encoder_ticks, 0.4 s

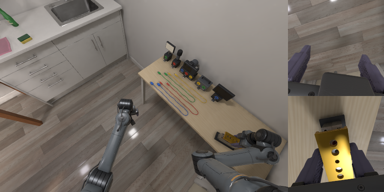R joints 12 -1 95 99 -58 -104 -81, 143 -604 95, 0 0 -100, -69 73 0, 51. L joints 12 -6 -29 82 11 -96 18, 462 36 85, 0 0 -100, 0 -100 0, 94. Torso joints 626. Base. Camera 220 -13 878, 42 -9 -90, -22 -98 0
2186,2042,3126,3179,1389,863,1124,51,2190,1984,1723,2985,2169,955,2258,94,626,0,0,2048

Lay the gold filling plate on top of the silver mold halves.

2166,2043,3109,3160,1391,886,1142,41,2190,1984,1723,2985,2169,955,2258,94,626,0,0,2048
